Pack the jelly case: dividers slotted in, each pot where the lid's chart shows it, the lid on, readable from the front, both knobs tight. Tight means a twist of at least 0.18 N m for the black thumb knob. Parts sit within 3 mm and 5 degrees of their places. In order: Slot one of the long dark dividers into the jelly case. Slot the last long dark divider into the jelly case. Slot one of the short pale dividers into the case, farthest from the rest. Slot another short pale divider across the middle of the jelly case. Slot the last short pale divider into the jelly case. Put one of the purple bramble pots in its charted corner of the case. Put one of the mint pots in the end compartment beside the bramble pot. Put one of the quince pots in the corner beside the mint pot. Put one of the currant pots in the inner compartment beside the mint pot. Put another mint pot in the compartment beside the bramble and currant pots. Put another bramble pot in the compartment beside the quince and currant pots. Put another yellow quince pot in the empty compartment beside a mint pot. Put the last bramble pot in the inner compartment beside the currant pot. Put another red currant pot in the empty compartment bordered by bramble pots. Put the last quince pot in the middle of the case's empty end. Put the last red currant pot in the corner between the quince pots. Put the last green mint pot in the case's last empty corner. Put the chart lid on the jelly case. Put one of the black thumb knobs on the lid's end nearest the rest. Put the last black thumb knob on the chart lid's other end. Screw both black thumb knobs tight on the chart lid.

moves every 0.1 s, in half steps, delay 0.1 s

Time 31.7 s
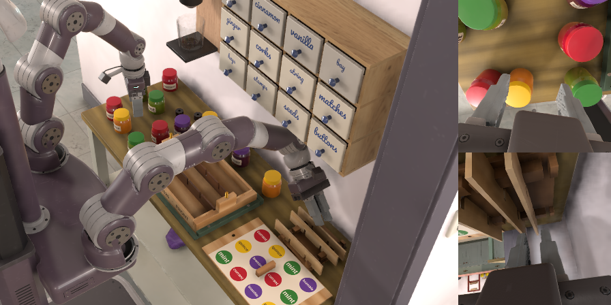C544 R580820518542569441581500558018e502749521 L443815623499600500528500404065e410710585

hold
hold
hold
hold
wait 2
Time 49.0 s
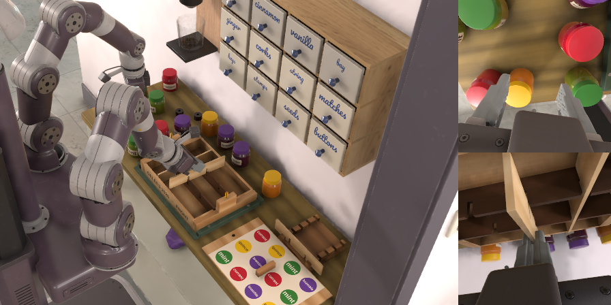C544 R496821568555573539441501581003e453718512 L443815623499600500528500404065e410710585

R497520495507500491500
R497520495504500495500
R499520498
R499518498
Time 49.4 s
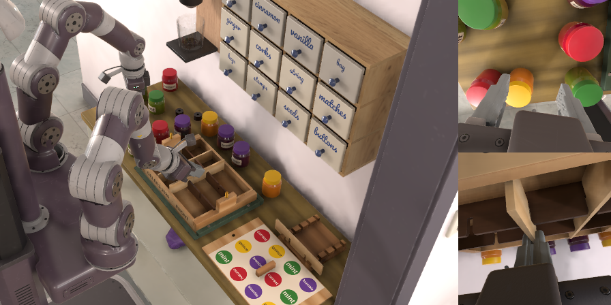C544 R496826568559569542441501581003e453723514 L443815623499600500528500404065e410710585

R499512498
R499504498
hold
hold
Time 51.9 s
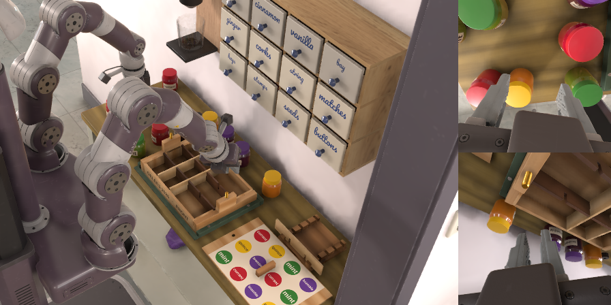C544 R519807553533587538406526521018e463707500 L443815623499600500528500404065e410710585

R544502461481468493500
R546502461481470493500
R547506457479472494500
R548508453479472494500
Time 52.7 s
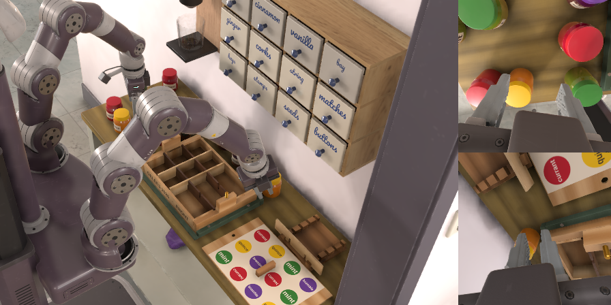C544 R541811534525594522410531468018e476712499 L443815623500600500528500404065e410710584

R561524432469478498500
R562526428469482500500
R559530429469486500500
R554530434469490500500
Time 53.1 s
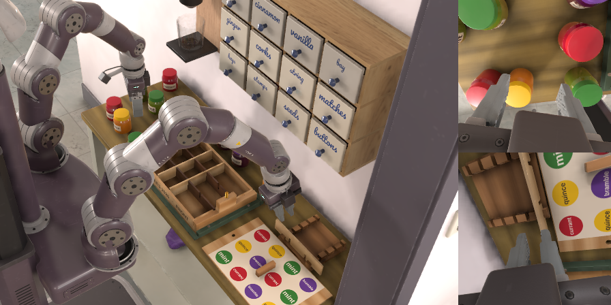C544 R554817519522597504417521448018e487717499 L443815623500600500528500404065e410710584

R542522447475494499500
R530516461482498499500
R514508479490500499500
R504502495496500499500
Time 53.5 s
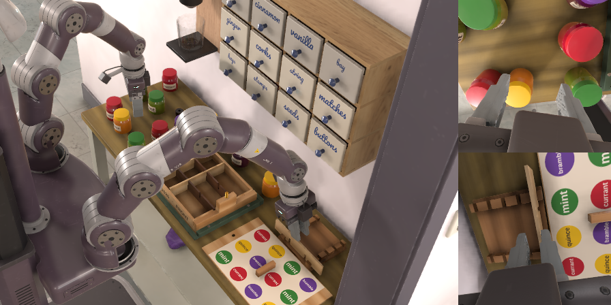C544 R563822508522597489419512442018e496724499 L443815623499600500528500404065e410710584

hold
hold
hold
hold
R497506497
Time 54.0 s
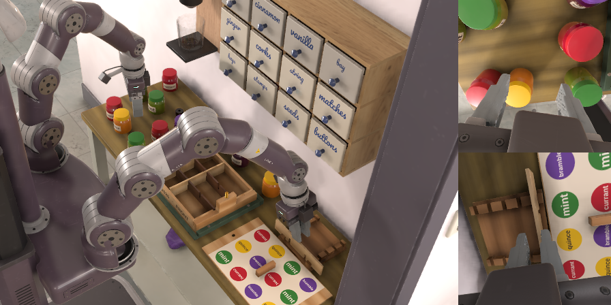C544 R563822508522597489420512442018e496725500 L443815623499600500528500404065e410710584

R496516493
R496528493
R497538497
R498534499
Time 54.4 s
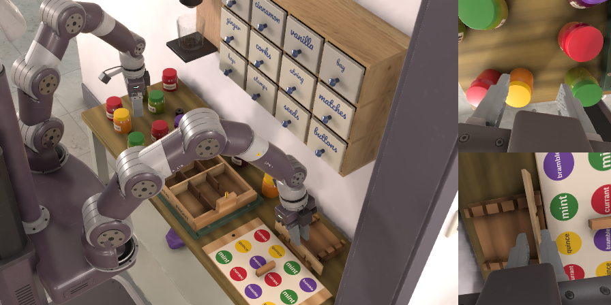C544 R563826507522597489420512442018e498726499 L443815623499600500528500404065e410710584

R500522500
R498510499
hold
hold
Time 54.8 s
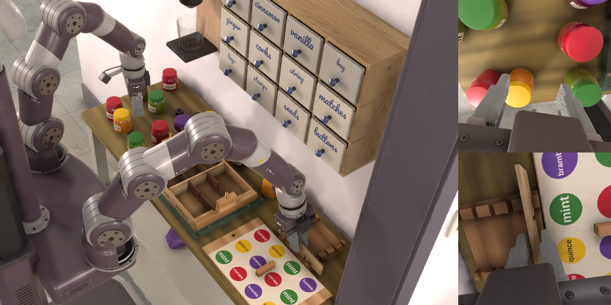C544 R563831507522597489420512442018e500729500 L443815623499600500528500404065e410710584

hold
R500498500500500500481
hold
hold
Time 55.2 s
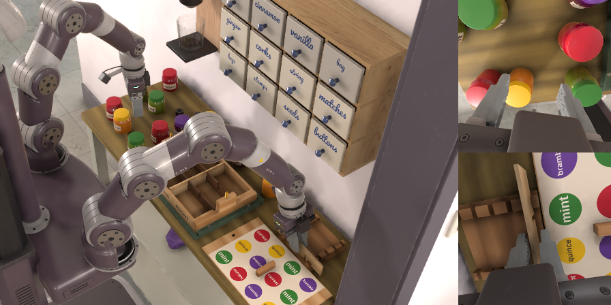C544 R563831507522597489420511442004e500729500 L443815623499600500528500404065e410710584

hold
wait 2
R499494498
R497482497
R494462498501500498500
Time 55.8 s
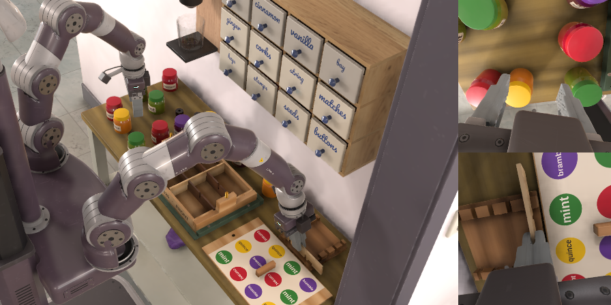C544 R563830507522597489420512442004e499728500 L443815623499600500528500404065e410710584

R494434498510500488500
R494410500519498478500
R488396505522494475500
R482394512520488474500
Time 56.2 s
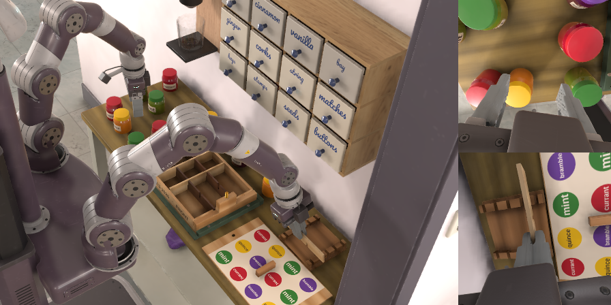C544 R562815507533594498422526442004e491720496 L443815623499600500528500404065e410710584

R471402523516480482500
R460414532509472490500
R454440537502466499500
R452464538496464505500
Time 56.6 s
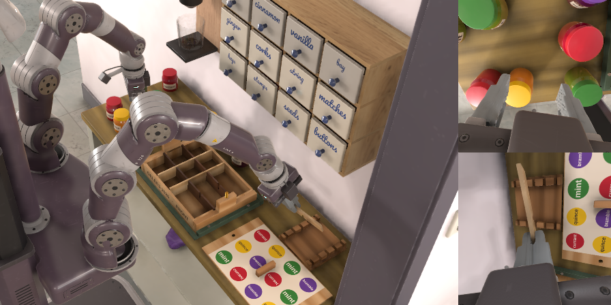C544 R555795512543589513437540434004e473709491 L443815623499600500528500404065e410710584

R451478540493462509500
R449486540492462508500
R449494540492462508500
R450500538490464506500
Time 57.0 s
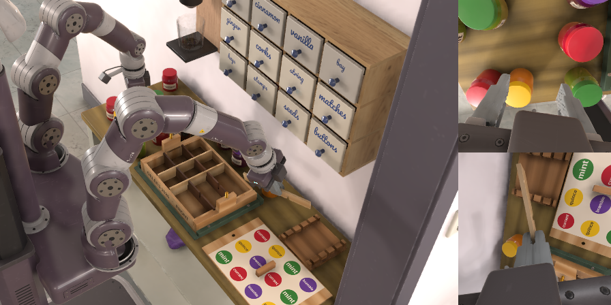C544 R544791521535592518456533417004e466706491 L443815623499600500528500404065e410710584

R452506536490464506500
R452510536490462506500
R450516536491462504500
R450520536489464503500
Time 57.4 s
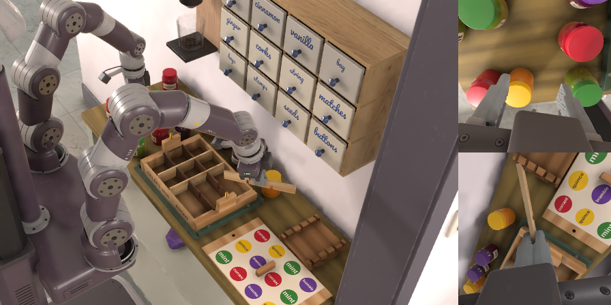C544 R534793529527594519480525405004e463705493 L443815623499600500528500404065e410710584

R452522536489464501500
R453524535489464501500
R453528535489464501500
R453532535490464499500
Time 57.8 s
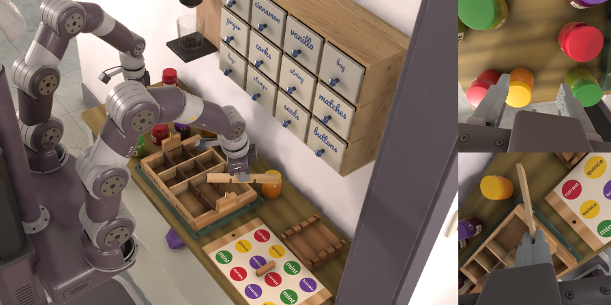C544 R523799538520596517509515402004e462706496 L443815623499600500528500404065e410710584

R453536535492464498500
R455536535492464498500
R455540535490464497500
R455542533490466497500
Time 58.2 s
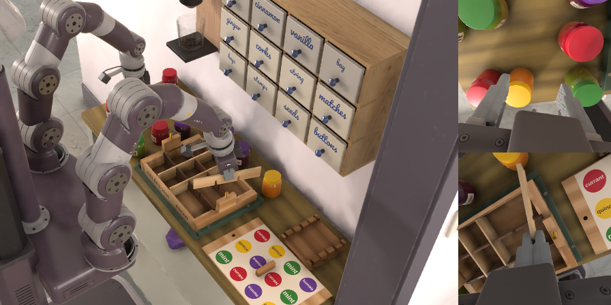C544 R514807545518597515533508406004e463707500 L443815623499600500528500404065e410710584

R460540530493468496500
R464536525493472496500
R471530521495478496500
R476524518497482497500
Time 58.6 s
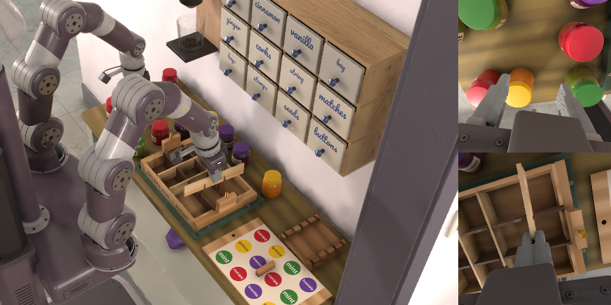C544 R506816552518598512553501416004e464710507 L443815623499600500528500404065e410710584

R487514511499488498500
hold
R499498498
hold
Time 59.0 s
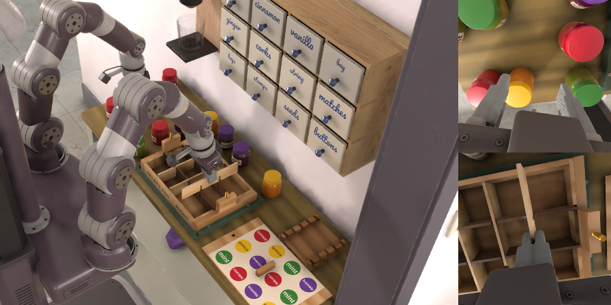C544 R504818554518597513559499420004e464711510 L443815623499600500527500404065e410710584

hold
hold
R499498498499500504500
R499500498496500507500
R498504499494500507500
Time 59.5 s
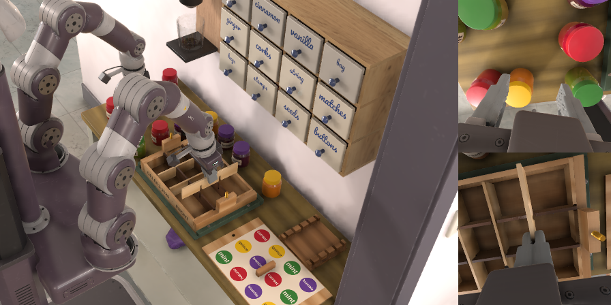C544 R504818554516598512559500420004e464711510 L443815623499600500528500404065e410710584

R498506499495500505500
R501508498497500503500
R499514498
R501516498
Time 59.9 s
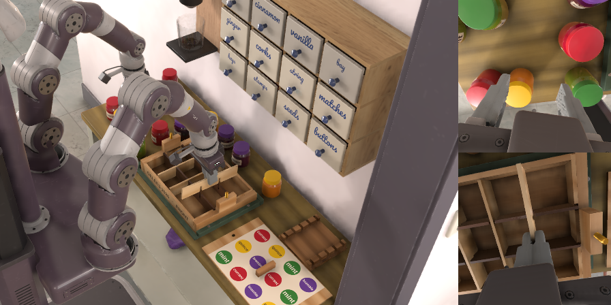C544 R504821554513599508559499420004e467713512 L443815623499600500528500404065e410710584

R502514501
R502514501502500499500
R499516498504500495500
R497518495505500491500
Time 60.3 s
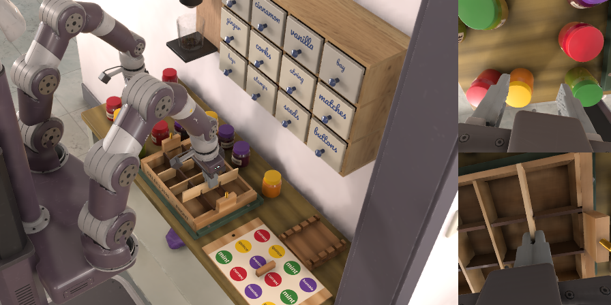C544 R504824554514599509559499420004e468714514 L443815623499600500528500404065e410710584

R497520495507500491500
R499520498505500495500
R498520499
R498518499
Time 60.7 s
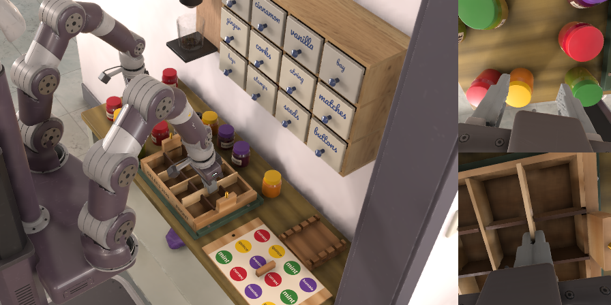C544 R504829554518598513559499419004e468716515 L443815623499600500528500404065e410710584

R498512499
R499504498
hold
hold
hold
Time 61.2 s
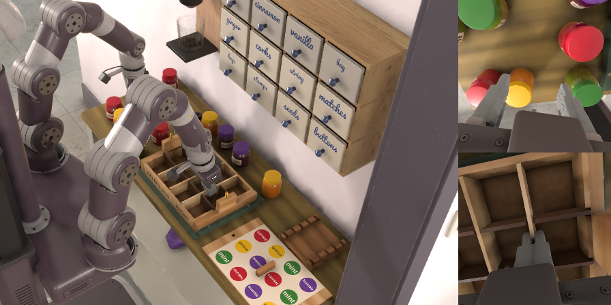C544 R504831554518598513559500420004e469717516 L443815623499600500528500404065e410710584

R501498498500500500532
hold
hold
R498500499
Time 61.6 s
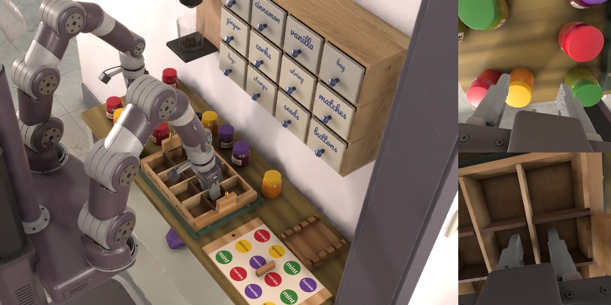C544 R504831554518598513559500420036e469717516 L443815623499600500528500404065e410710584

R498492499 L507498496501500498500
R498476499 L521498491501500496500
R498456491 L542500483502498492500
R498434477 L570500472504498487500
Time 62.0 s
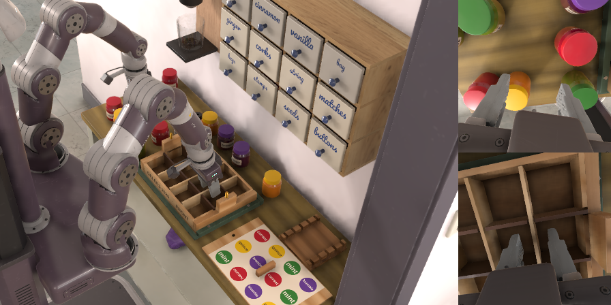C544 R504828554518598513559499420036e468716515 L447815622501600500528500404065e410711584

R497430453498500501500 L589500465505498483500
R495442428496500505500 L598498463505496481500
R498458410496500507500 L600498464505496481500
R502470403496500507500 L600500462505496481500
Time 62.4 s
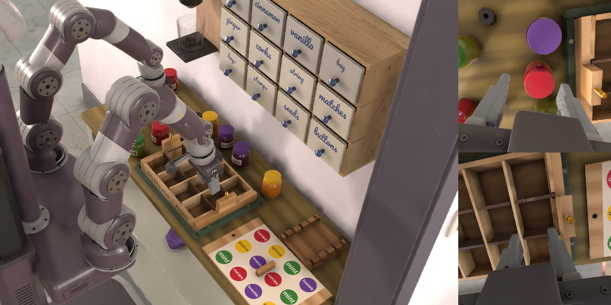C544 R503815542516598512559500420036e461708503 L466815615513599505530501405065e416712582

R511480401494500507500 L600500462505496481500
R524488401494500507500 L600498462505498481500
R535498404494502507500 L598498461506498479500
R546510409492502506500 L599498459506496479500
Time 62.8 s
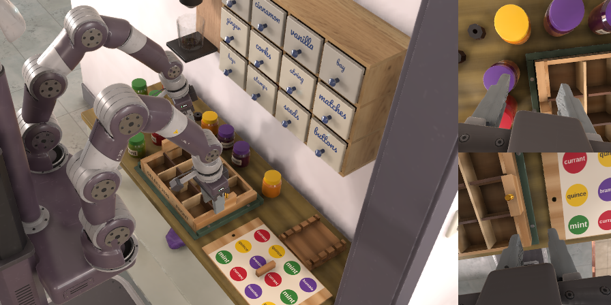C544 R507811521511599509560501420036e457705492 L488815607525596510533501405065e424715579

R558520419492500506500 L599498459505496481500
R566526427492500506500 L599498459505498481500
R572532435492502506500 L597498459506498479500
R575538442494502507500 L592498460506498479500
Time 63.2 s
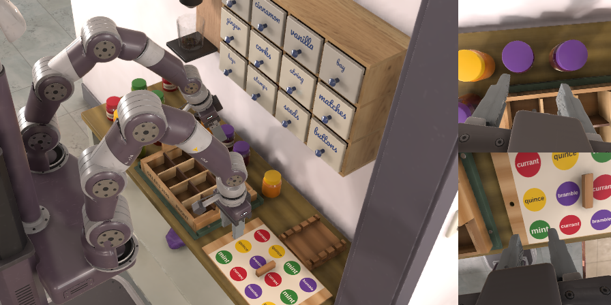C544 R520816505506600505559501419036e467708491 L509816599537592515535501406065e434720575

R574540450495500505500 L576498467505498483500
R570538459495500503500 L552496477503498488500
R559532469496500501500 L529496487
R544526477496500501500 L510498494499500496500
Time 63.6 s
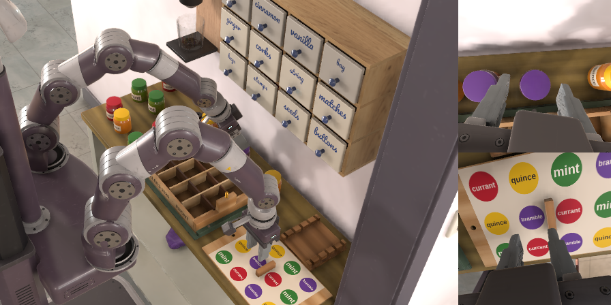C544 R536824495501600502559501419036e485715489 L524815593546587519537501407065e441725571

R527516487
R512506495
hold
hold
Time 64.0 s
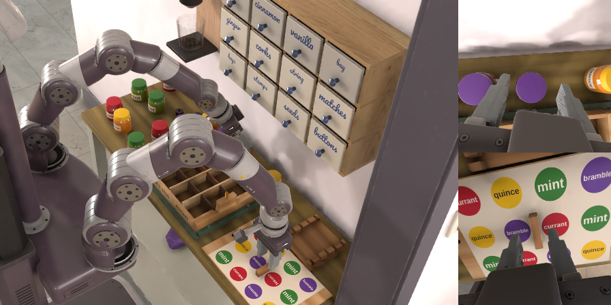C544 R541827492500600501559500419036e492720488 L525816593547586519537500407065e442726571

hold
hold
hold
L498496501
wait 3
L498506501
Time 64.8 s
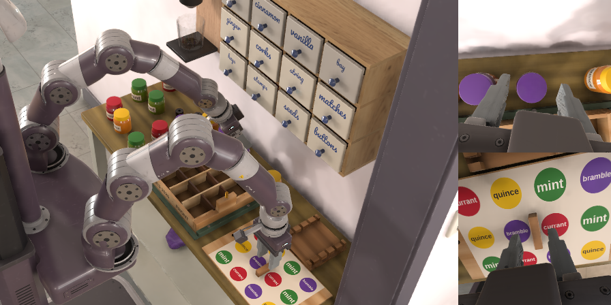C544 R541827492501600500559500419036e492720488 L525815593547586518537500407065e442726571

L498518501
L496532501
L496540501
L498534499
